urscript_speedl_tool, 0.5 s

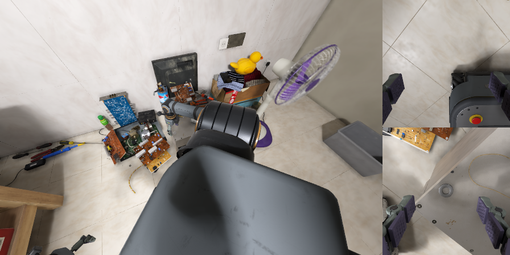R -121 737 503, 0 100 0, 39 0 92, 82. L -426 695 -129, 0 100 0, 39 0 92, 106. Camera 787, 0 82 57, 100 0 0

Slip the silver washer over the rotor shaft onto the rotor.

speedl(in_tool([-0.001, 0.000, 0.043, 0.00, 0.01, 0.00]), a=5) # right
rq_move(177) # right
speedl(in_tool([0.000, 0.000, 0.000, 0.00, 0.00, 0.00]), a=5) # left
rq_move(0) # left
